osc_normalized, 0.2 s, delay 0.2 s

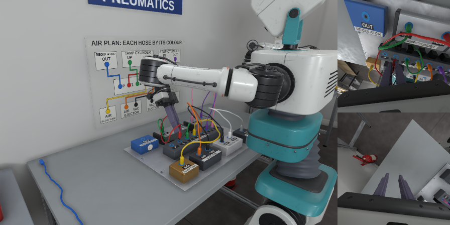R 401 -439 172, 0 0 -100, -46 89 0, 36. L 395 187 94, -57 7 -82, 25 -93 -25, 11. Base. Camera -166 798 462, 67 -66 -33, -70 -71 1

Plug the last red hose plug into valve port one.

[0.000, 0.000, 0.000, 0.000, 0.000, 0.000, 0.44, -0.001, -0.001, -0.033, 0.000, 0.000, 0.000, 1.00, 0.000, 0.000, 0.000]
